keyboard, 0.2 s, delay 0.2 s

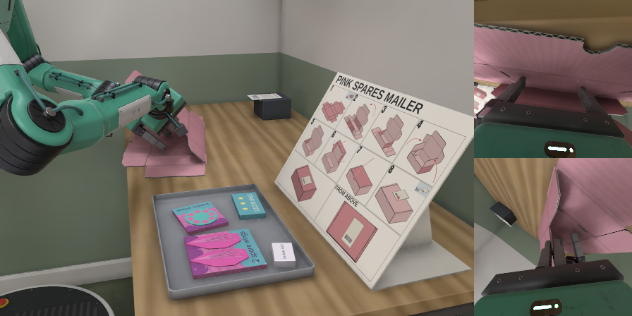R -173 335 1119, 12 60 79, -63 67 -40, 6. L -225 418 1243, 76 65 0, -1 0 100, 110. Base. Camera 436, 0 36 93, 100 0 0

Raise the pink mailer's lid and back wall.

R> a1
